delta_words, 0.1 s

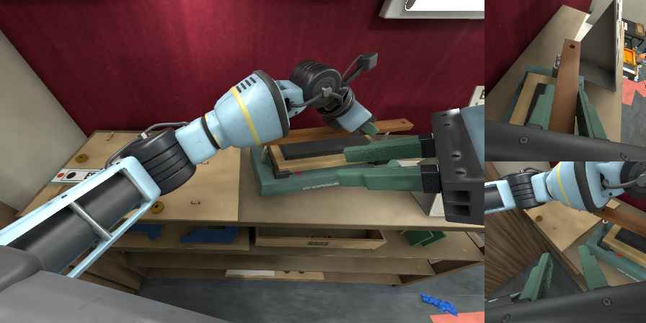R 139 170 152, -69 58 43, 53 1 85, 36. L 300 260 360, 82 55 14, 17 1 -99, 29. Base. Camera 427, 0 73 68, 100 0 0

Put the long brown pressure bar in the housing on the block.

R right 0 L left 2 down 4 away 14 tipleft 1 close 10 B500500500
